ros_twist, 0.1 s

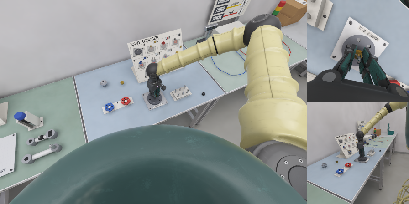R 635 -134 56, -4 -3 -100, -45 89 -1, 19. Base. Head -12 60. Camera 116 -15 858, 50 -10 -86, -21 -98 0

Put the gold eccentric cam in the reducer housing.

twist: {linear: {x: 0.000, y: 0.000, z: -0.025}, angular: {x: 0.00, y: 0.00, z: 0.00}}
gripper: {position: 0.010}
cmd_vel: {linear: {x: 0.000, y: 0.000}, angular: {z: 0.00}}
head: {pan: 0.00, tilt: 0.00}
